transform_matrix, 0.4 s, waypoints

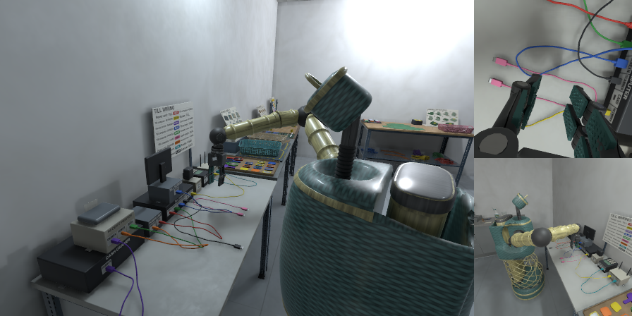R 687 -169 963, -2 9 -100, 96 28 1, 45. Base. Camera -106 699 1474, 58 -76 -31, -79 -61 2
matrix: -0.276 0.961 -0.019 0.687 0.957 0.277 0.090 -0.169 0.092 0.006 -0.996 0.963; gripper: 0.045
base: 0.000 0.000 0.000

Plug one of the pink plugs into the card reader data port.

matrix: -0.756 0.654 -0.043 0.657 0.653 0.757 0.034 -0.192 0.055 -0.003 -0.998 0.963
